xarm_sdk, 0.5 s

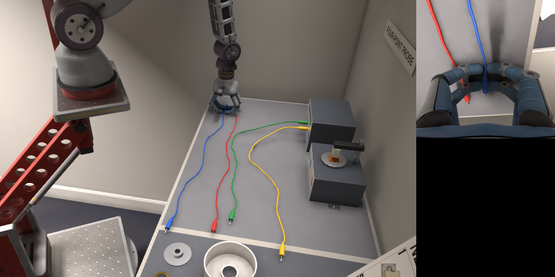R 652 41 -2, 0 0 -100, -81 59 0, 5, tips 18 -11 131, 18 9 131, -18 11 131, -18 -13 131. Base. Camera 172 -1034 675, 30 77 -56, 94 -35 1
arm.set_servo_cartesian([652.3, 41.2, -2.5, -180.0, 0.0, -126.3])
arm.set_gripper_position(33)
arm.move_thumb(18.1, -11.5, 130.7)
arm.move_index(18.4, 9.5, 130.7)
arm.move_middle(-18.4, 11.1, 130.8)
arm.move_ring(-18.4, -13.4, 130.8)
base.move(0.0, 0.0, 0.0)

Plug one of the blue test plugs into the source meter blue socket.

arm.set_servo_cartesian([652.1, 41.2, -4.5, -180.1, -0.1, -126.3])
arm.set_gripper_position(0)
arm.move_thumb(18.1, -5.3, 130.3)
arm.move_index(18.4, 6.1, 130.7)
arm.move_middle(-18.4, 12.8, 130.2)
arm.move_ring(-18.4, -14.6, 130.3)
